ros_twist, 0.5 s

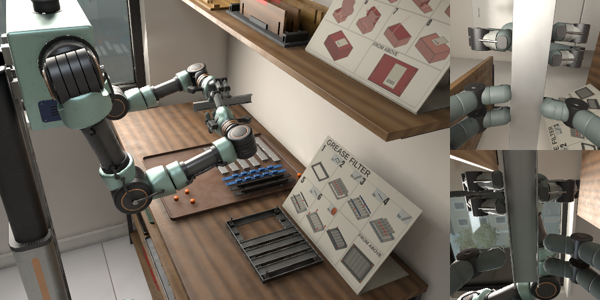R 467 -4 392, 0 100 0, -1 0 -100, 33, tips 0 -26 129, 12 24 131, -12 24 130. L 519 -3 393, 0 -100 -1, -3 1 -100, 23, tips 0 21 129, 12 -19 130, -12 -19 130. Base. Camera 25 -1093 974, 35 77 -53, 92 -40 2

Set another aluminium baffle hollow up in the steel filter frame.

right_twist: {linear: {x: -0.002, y: 0.025, z: 0.001}, angular: {x: 0.00, y: 0.00, z: 0.00}}
right_gripper: {position: 0.032}
right_thumb: {thumb_x: 0.000, thumb_y: 0.000, thumb_z: 0.000}
right_index: {index_x: 0.000, index_y: 0.000, index_z: 0.000}
right_middle: {middle_x: 0.000, middle_y: 0.000, middle_z: 0.000}
left_twist: {linear: {x: 0.000, y: 0.000, z: 0.000}, angular: {x: 0.00, y: 0.00, z: 0.00}}
left_gripper: {position: 0.008}
left_thumb: {thumb_x: 0.000, thumb_y: 0.000, thumb_z: 0.000}
left_index: {index_x: 0.000, index_y: 0.000, index_z: 0.000}
left_middle: {middle_x: 0.000, middle_y: 0.000, middle_z: 0.000}
cmd_vel: {linear: {x: 0.000, y: 0.000}, angular: {z: 0.000}}
